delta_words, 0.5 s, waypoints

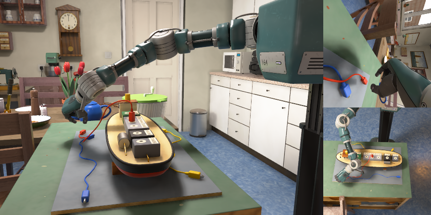R -318 249 1012, 8 74 66, -99 0 11, 13, tips 15 27 124, 15 67 126, 7 43 74, -10 40 66, -22 39 60. Camera 1136, 0 19 98, 100 0 0

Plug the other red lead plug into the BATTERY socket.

R right 6 down 46 away 5 tipaway 0 close 1t500500500i500500500m500500500r500500500l500500500
